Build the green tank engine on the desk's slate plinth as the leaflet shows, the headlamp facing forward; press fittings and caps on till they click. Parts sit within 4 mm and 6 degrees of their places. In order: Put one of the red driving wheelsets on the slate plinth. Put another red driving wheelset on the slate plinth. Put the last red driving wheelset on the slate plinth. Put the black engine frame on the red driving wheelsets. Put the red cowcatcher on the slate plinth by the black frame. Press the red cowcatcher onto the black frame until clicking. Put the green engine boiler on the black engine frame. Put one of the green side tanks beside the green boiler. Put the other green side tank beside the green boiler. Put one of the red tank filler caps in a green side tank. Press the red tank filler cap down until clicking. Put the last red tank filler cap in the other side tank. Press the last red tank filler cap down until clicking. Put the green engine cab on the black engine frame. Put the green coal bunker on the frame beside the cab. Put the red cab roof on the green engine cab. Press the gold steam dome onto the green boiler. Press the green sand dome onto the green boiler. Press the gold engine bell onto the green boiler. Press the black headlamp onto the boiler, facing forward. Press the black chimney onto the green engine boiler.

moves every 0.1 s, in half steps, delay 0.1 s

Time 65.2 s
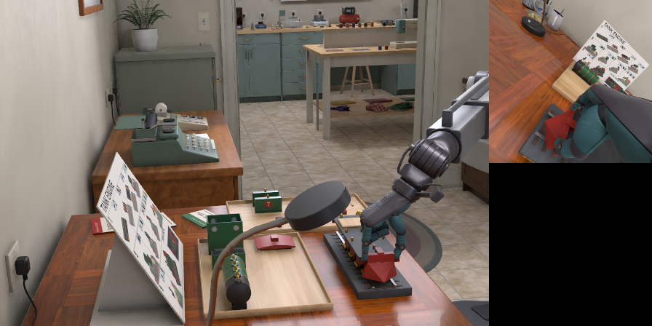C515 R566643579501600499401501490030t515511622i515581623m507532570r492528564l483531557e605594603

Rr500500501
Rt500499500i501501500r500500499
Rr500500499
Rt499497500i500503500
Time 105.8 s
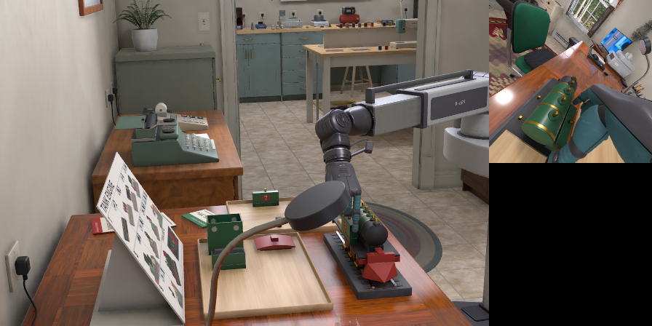C515 R555635609500600500509500400060t515492622i515600619m507534581r492530574l482531564e567586647

Ri500501500r500501503
R499492498
R499472498m500500501
R498452501500502500500l500500501
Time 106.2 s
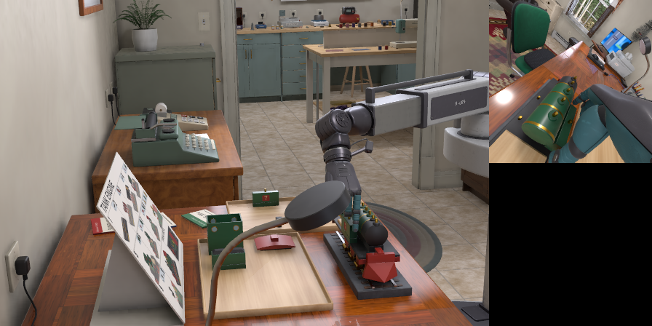C515 R555634609500600500509500400060t515493622i515601619m507536586r491531579l482532570e567585647

R496440506500504500500
R488448521500510500500
R478472545500518500500
R470496566500526500500
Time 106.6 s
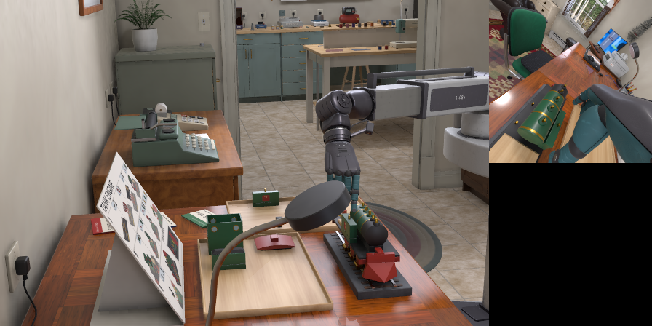C515 R554622611499600500505500400060t515493622i515601619m506536587r491532579l482532570e568575649

R463514583502534499500
R461524591502538499500
R458526595500538500500
R458526595500538500500
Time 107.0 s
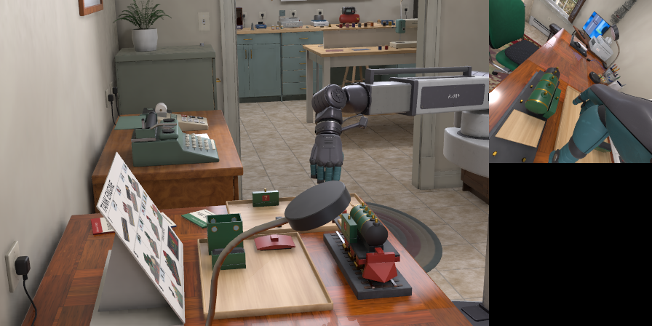C515 R547623629500600500482500402060t515493622i515601619m506536587r491532579l482532570e568576665

R458526595502538499500
R460524594503538501500
R458526595503538501500
R458526595503538501500
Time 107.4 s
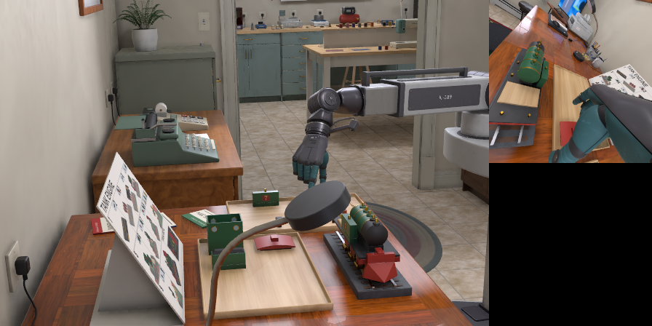C515 R538627650500600500455500411060t515493622i515601619m506536587r491532579l482532570e569580682

R457526593503538501500
R460526594503540501500
R460526594502540499500
R458526595502538499500
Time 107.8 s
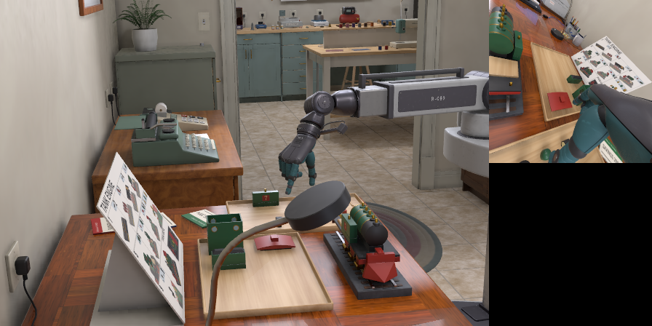C515 R530632670500600500432500427060t515493622i515601619m506536587r491532579l482532570e569583696

R456526596503538501500
R458526595503538501500
R458524595503538501500
R458524595501540502500
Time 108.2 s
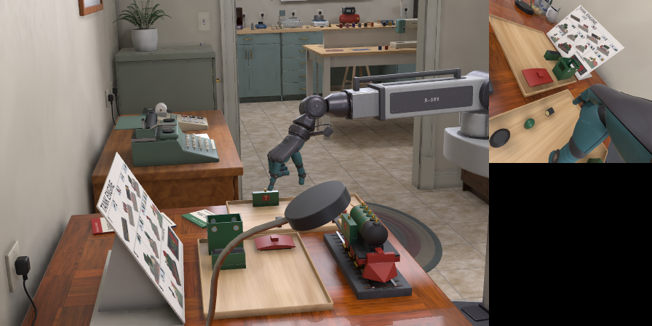C515 R521637691501600500414501449060t515493622i515601619m506536587r491532579l482532570e566587709

R458526595503540501500
R460526589503536501500
R463522579502532499500
R471518564502526499500
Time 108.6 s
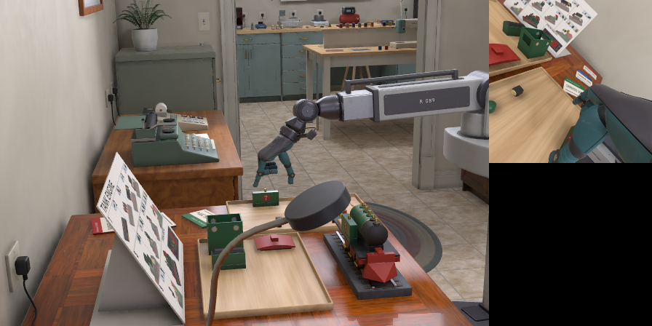C515 R513642712501600500403501475060t515493622i515601619m506536587r491532579l482532570e562591720

R478516545503520501500
R487512527503512501500
R493506508
R496504500
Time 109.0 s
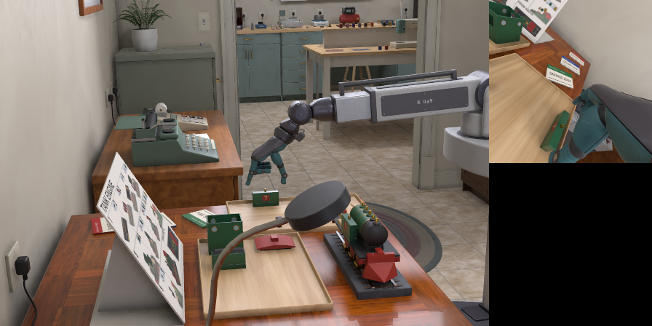C515 R509644723501600500401501489060t515493622i515601619m506536587r491532579l482532570e559593726

hold
hold
R498514496500502500500
R498524496
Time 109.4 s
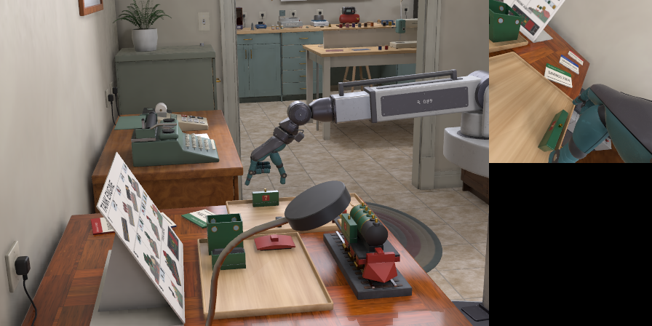C515 R508644723501600500401501490060t515493622i515601619m506536587r491532579l482532570e559593726

R499534498
R499536498
R498530496
R498524496
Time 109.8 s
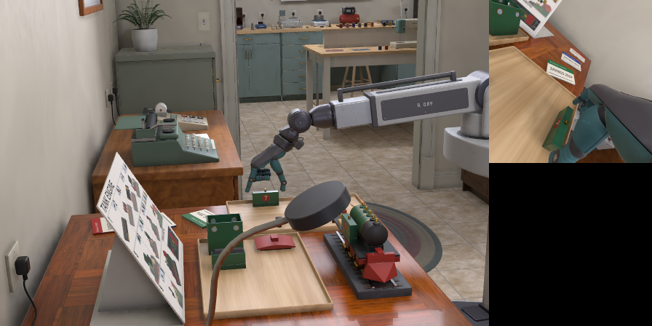C515 R508651723501600500400501491060t515493622i515601619m506536587r491532579l482532570e559598726

R499516498
R499510498
hold
hold
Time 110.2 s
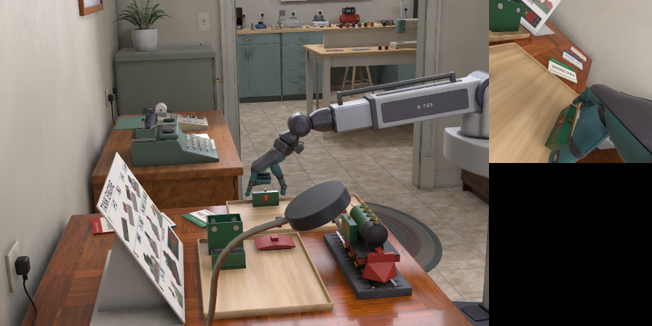C515 R508653723501600500400501491060t515493622i515601619m506536587r491532579l482532570e559600726

hold
Rt500503500i500497501
Rt500506500i500494502
Rt500509500i500491502
Rt500510500i500490502
Rt500501500i500499500
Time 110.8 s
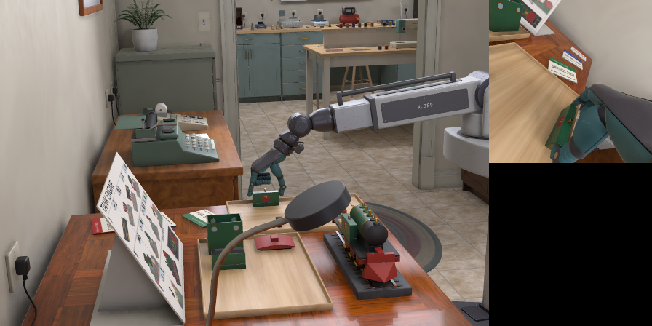C515 R508653723501600500400501491050t515500622i515594621m506536587r491532579l482532570e559600726

Rt500507501i500494501m500499498r500499497l501500499
Rt500515501i500487502m500498496r500499496l501499496
Rt501518500i501483502m500498496l502499496
R499498498t501518500i501483502m500498496r500499496l502499496
R499484498t501520499i501481502m500498496r500499496l501499496
R498472496m500498496r500499496l501499496
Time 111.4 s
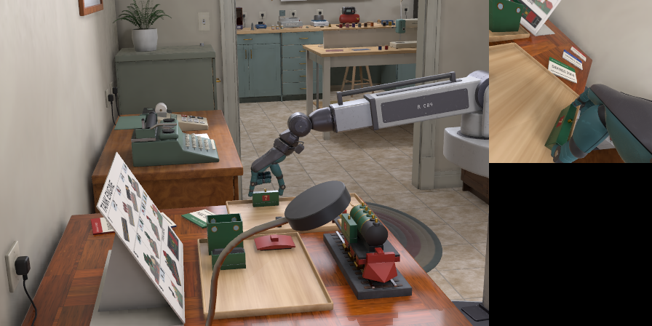C515 R508653723501600500400501491047t515501623i516592622m506534583r491531575l483531566e559600726

R498470496i500484501m500499496r500499496l501499496
R499480498m500499496r500499496l501500496
R499492498m500499496r500499496
Rm501499496r500499496
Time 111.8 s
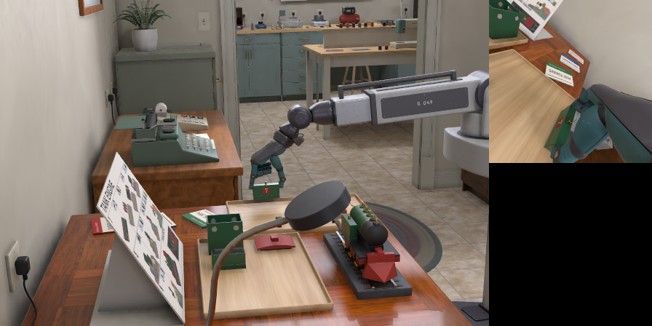C515 R508647723501600500400501491046t515500622i515590622m506532578r492529571l484530561e559595726

Rm501500496r500499496l500500498
hold
R504496489500496500500m500500497r500500496l500501499
R510486475500492500500
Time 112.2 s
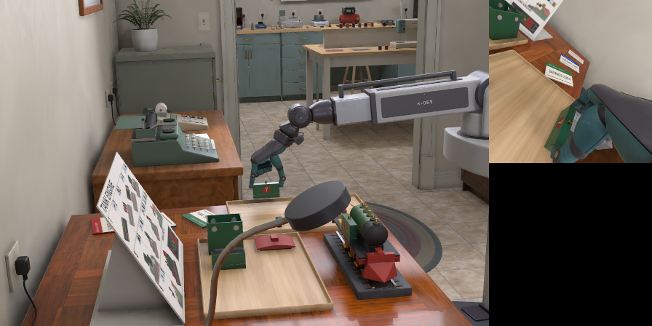C515 R509646723501600500400501490046t515500622i515590622m507532573r492528567l484530557e559595726

R522478455500484500500
R538472432500474500500m500501498r500500497
R546470417500468500500
R549470411500464500500
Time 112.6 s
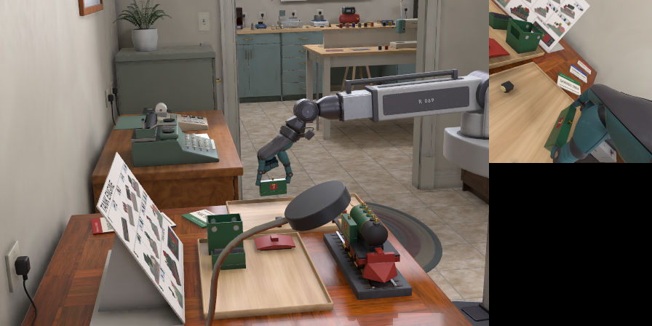C515 R513641715500600500402500479046t515500622i515590622m507532571r492528565l483531556e563591721

R550472408500464500500
R552470407499464498500
R551470410499464498500
R551470410497462499500
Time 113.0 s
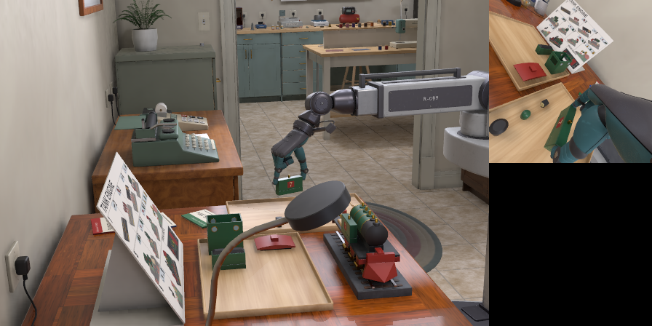C515 R526633693500600501413500451047t515500622i515590622m507532570r492528565l483531556e571585711

R550472408497462499500
R550472408499464498500
R550470408499464498500
R550470408498464496500
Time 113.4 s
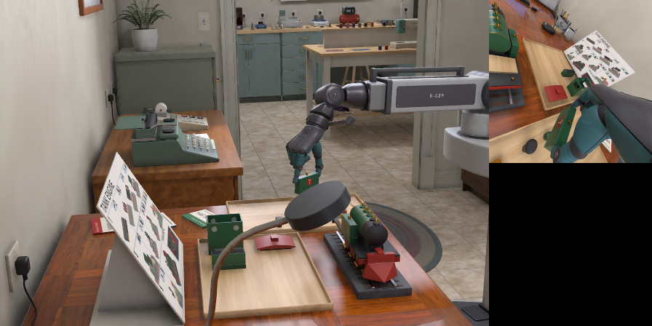C515 R536627677499600501426500432047t515500622i515590622m507532570r492528565l483531556e577579700

R550470408498464496500
R550472408497464499500
R550470408497464499500
R550470408499464498500
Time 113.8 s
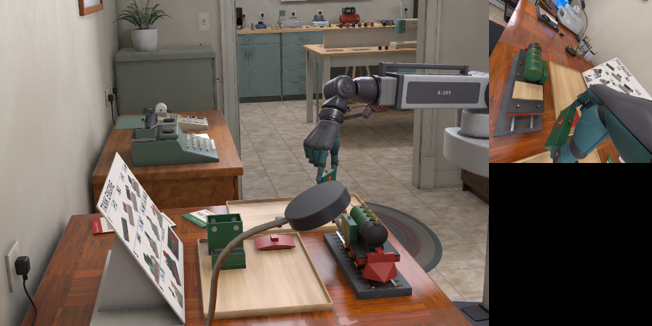C515 R548619655499600500450500414047t515500622i515590622m507532570r492528565l483531556e580574688

R550470408499464498500t499522499i501486501r500501498
R550470408499464498500
R550474408499462498500
R550482408499462498500
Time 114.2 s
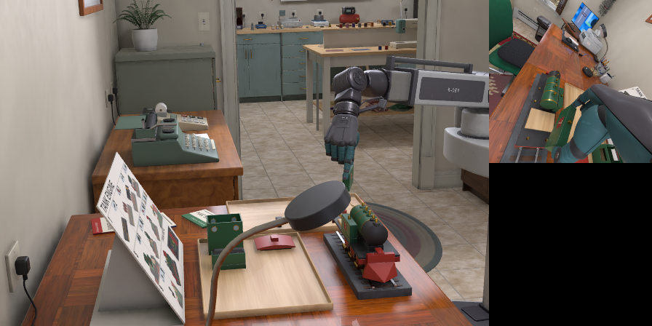C515 R559612636499600500474500403046t514500622i515590622m507532570r492529564l483531556e583568674

R549492406498464496500t502521499
R550504408498464496500
R542522419497468499500
R530544440497476499500
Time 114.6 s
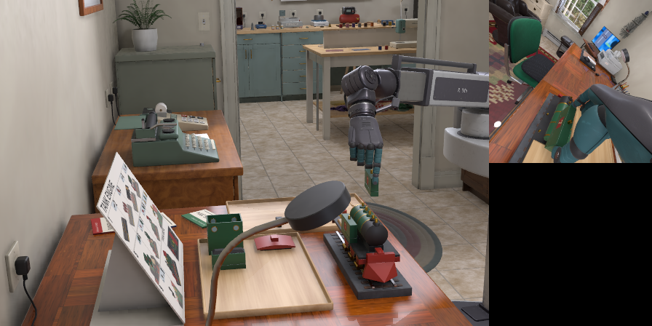C515 R569610619500600500498500400046t514500622i516590622m507532570r492529564l483531556e584566657

R517564462499486498500
R506578481
R501572493
R499556498
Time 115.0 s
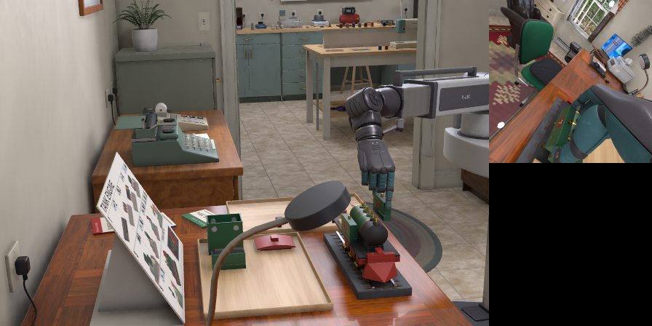C515 R574624610501600500510500400046t514500622i516590622m507532570r492529564l483531556e585576650

R499536498
hold
Rt502522499
hold
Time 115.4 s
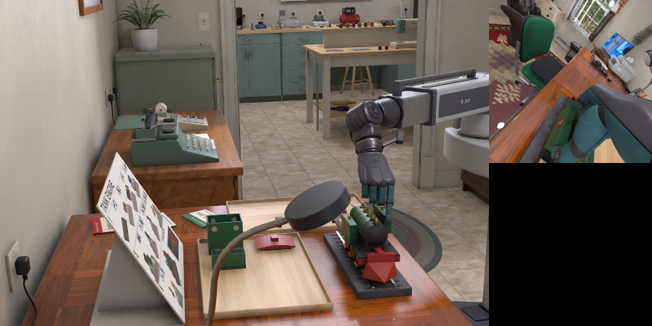C515 R574630610501600499510499400046t514500622i516590622m507532570r492529564l483531556e585582650

hold
R493506499
R490510498
R492512497
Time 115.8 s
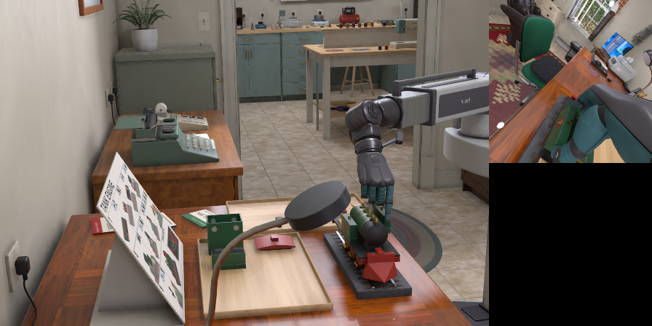C515 R573630610501600499510499400046t515500622i516590622m507532570r492529564l483531556e585582650

R496512497
R497510499
R497510499
R499510498
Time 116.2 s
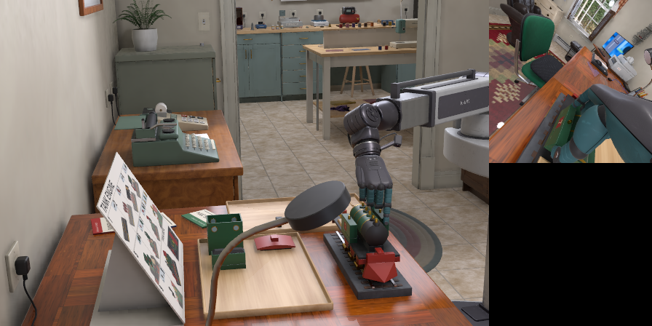C515 R573632610501600499510499400046t515500622i516590622m507532570r492529564l483531556e584584650

R498510496
R498508496
hold
hold
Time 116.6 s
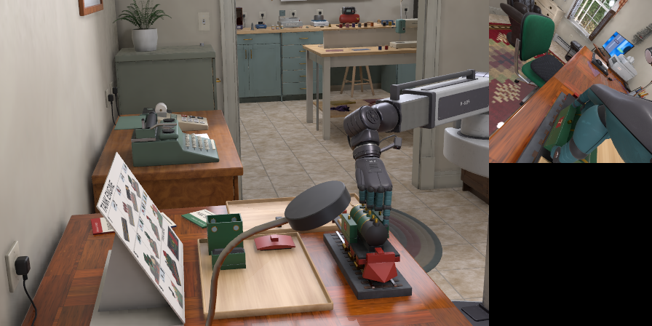C515 R573633610501600499510499400046t515500622i516590622m507532570r492529564l483531556e584585650

R499506498
R499508498
R499510498
R499510498
hold
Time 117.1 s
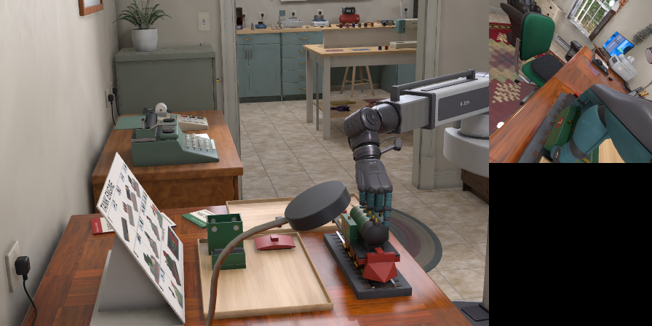C515 R573634610501600499510499400046t515500622i516590622m507532570r492529564l483531556e584586650

R496506497
hold
hold
R499506498t501517500i500490501
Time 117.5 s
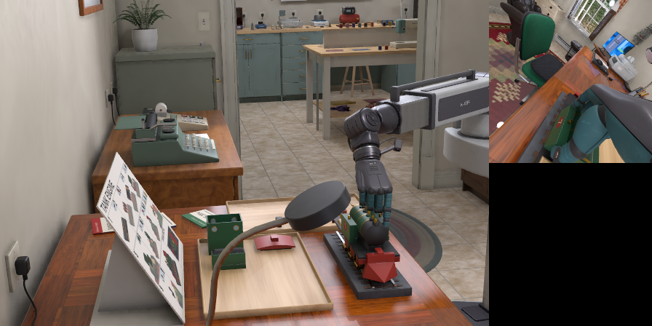C515 R573634610500600499510499400046t515500622i516590622m507532570r492529564l483531556e584586650

Rt500506500i500497500r500500499l500500501
Rt500499500i500501500r500499500l501500500
Rr499500500l501500500
Rt500499500r500500499l501500500
Rt500499500i501500500r500501500l500500501
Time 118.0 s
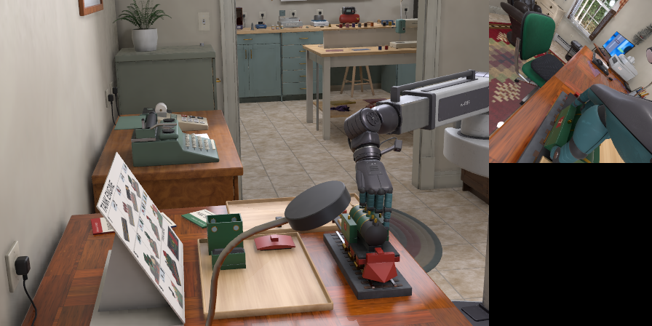C515 R573634610500600500510499400049t515498622i515593622m507532570r492529564l484531556e584586650

Rt500497500i500502500l500500501
Rt500494500i500506499m500500505r500500503l500499504
Rt500496500i500506498m499501510r499500507l500499506
Rt500499500i500504499m499502511r499502512l499500506
Rt500502500i500501500m499503510r499503511l500500507
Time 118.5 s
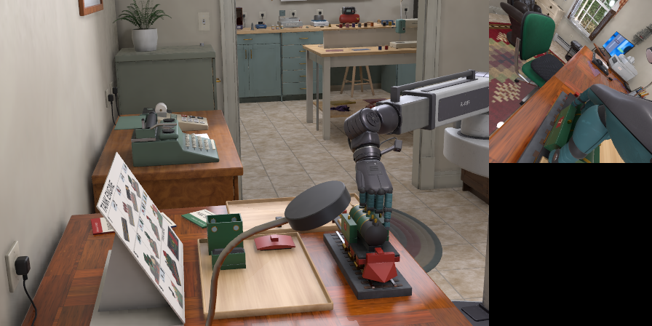C515 R573634610501600499510499400055t515494622i516596621m507532572r492529566l483531558e584586650

Rt500503500m500503508r499504509l500502507
Rr499503507l500502507
hold
R499500498
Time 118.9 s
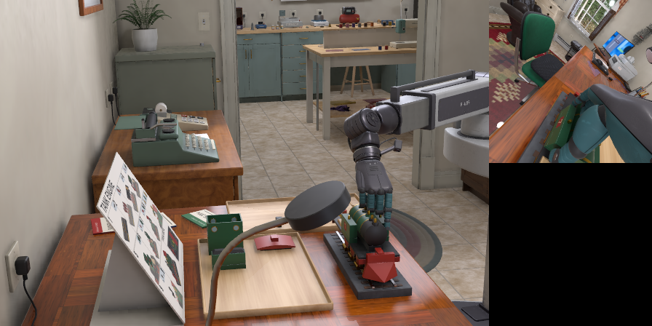C515 R573635610501600499510499400057t515496622i516599620m506536585r491533580l483532568e584586650

R499488498m500500501
R497474499
R496456497r500499498l500500501
R498448496r501498496
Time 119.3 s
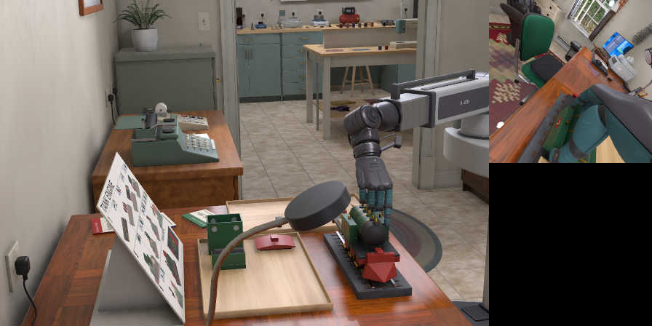C515 R573631610501600499510499400056t516496622i516599620m506536587r491533582l482532570e584584650

R499454498
R499466498
R498482496
hold
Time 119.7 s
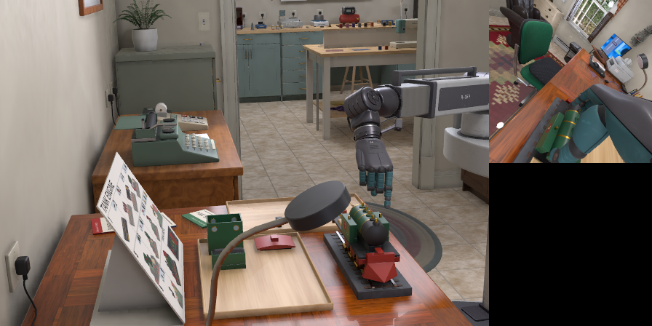C515 R573621610500600499510499400056t515496622i516599620m506536587r491532579l482532571e584575650

R499504498
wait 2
Rt499500500i501501500m499502504
Rt499498500i503502500m498514520
Rt500496500i506504499m498536533
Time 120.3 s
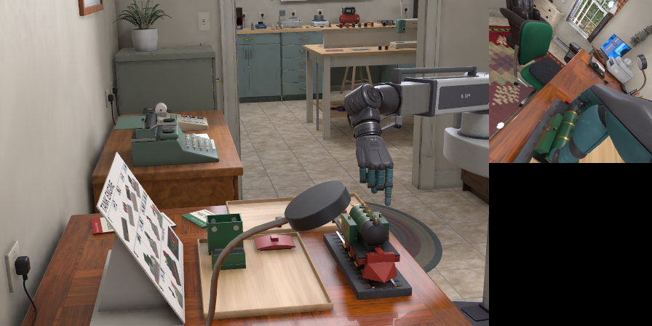C515 R573620610501600499510499400057t515496622i516599620m506536588r492532579l482532571e584574650

Rt500495500i506504499m500556530
Rt500496500i505503499m501549516
Rm502532503
Rm501517500
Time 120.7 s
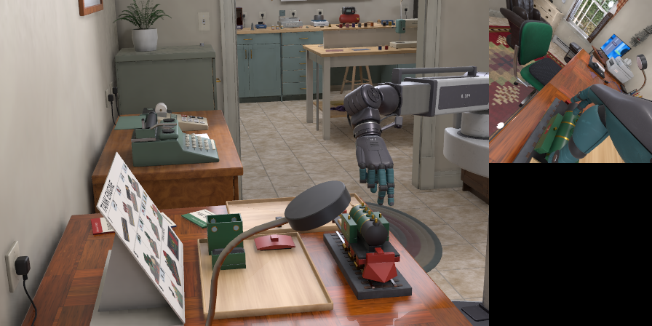C515 R573620610501600499510499400090t515491622i523603619m505588623r492532579l482532571e584574650

Rm501509500
R497502499t500502500i500498501m500497500
R493496513t500505500i500495502m500490500
R489488532t500508500i500492502m500489499
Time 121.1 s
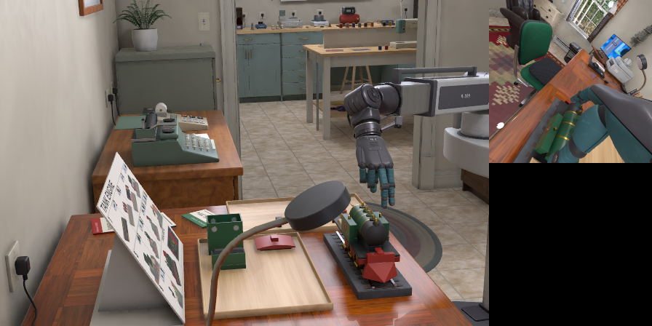C515 R573620611501600499510499400093t515490622i524603619m506604623r492532579l482532571e584574650

R483490560t500510500i500491503m500491500
R478498580t500511500i500490502m500491500
R473504594t500511500m500490500
R472506597t500511500i500492501m500489500
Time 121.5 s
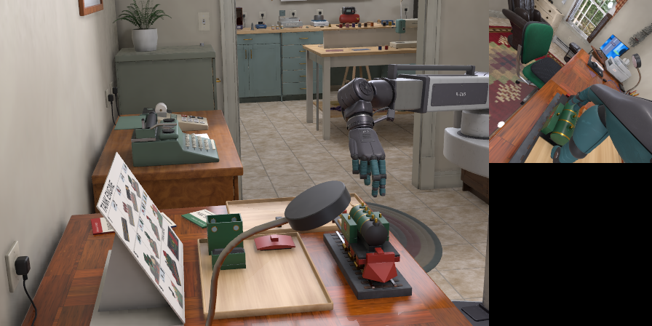C515 R570617623501600499509499400075t515501622i524593622m506590623r492532579l482532571e582572661

R472516597t500509500i500491501m500489500
R471530595t500507500i500489500m500489500
R472538592t500506500i500489500m500489500
R474542591t500506500m500495500
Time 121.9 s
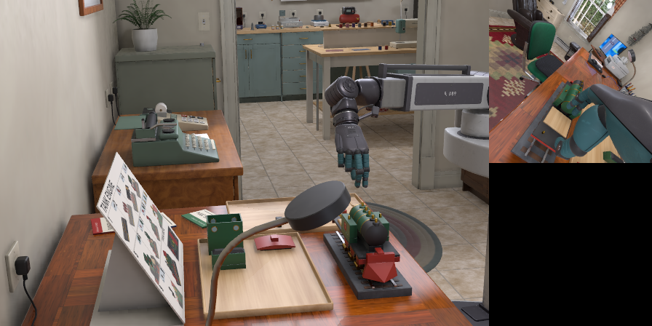C515 R564620644501600499510498400051t515513622i524581623m506576623r492532579l482532571e578574679

R474544591t500507500i500495500m500495500
R474544591t500507500i500494500
R473544589503500501500t500507500i500494500
R474544591t500501499i500497499m500498499r500500498
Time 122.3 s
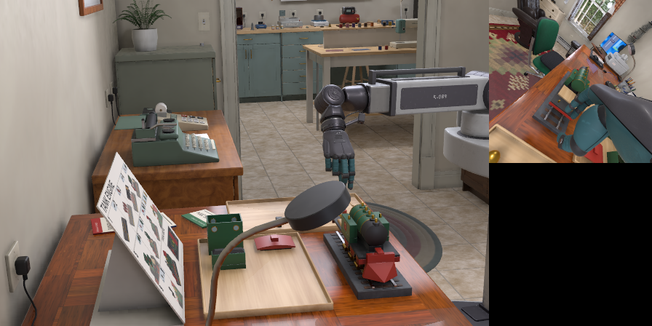C515 R560627662501600498509498400037t515520622i524574623m506569623r492532579l482532571e575581695

R474544591t501507498i499494499m500496499r500499497l500500498
R473544589t500503500i500499500m501500500r500500499l499500500
R473544585t500504499m500499500r500500499l500500501
R477546579504498500500t500509498i500497500m500496499r500499497l501500498
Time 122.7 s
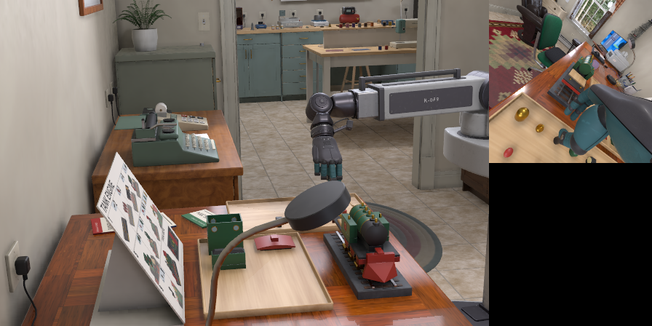C515 R554637684501600499509499400024t516527621i523566622m506566622r492531578l482532569e571588711

R483554555t499500500i500501500m500501500r499500500l501500501
R488560530503500501500i500501500
R493554513r500500501
R496540502t500498501
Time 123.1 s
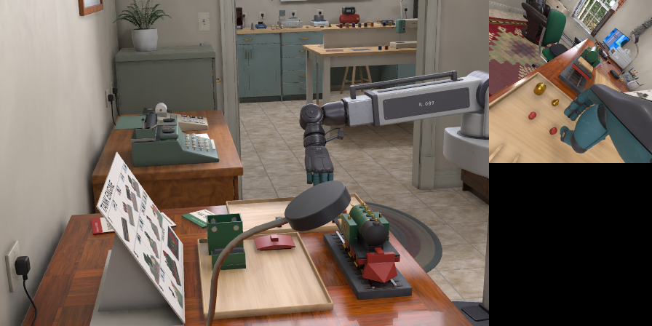C515 R551646696501600500510500401020t515531621i523566623m506565622r491531577l482532569e567596721

R499524498
hold
hold
hold
